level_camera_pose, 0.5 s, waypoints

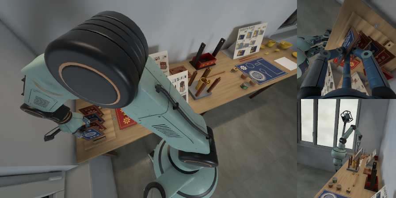R -336 539 150, 3 100 -6, -37 7 92, 2, tips 0 -11 147, 7 5 145, -5 5 146. Base. Head -32 57. Camera 1550, 0 84 54, 100 0 0
R416635287503600494463507592002t500500500i500500500m500500500 B500500500 E500500

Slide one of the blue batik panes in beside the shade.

R416629288503600494463507592000t500511495i490494494m510493493
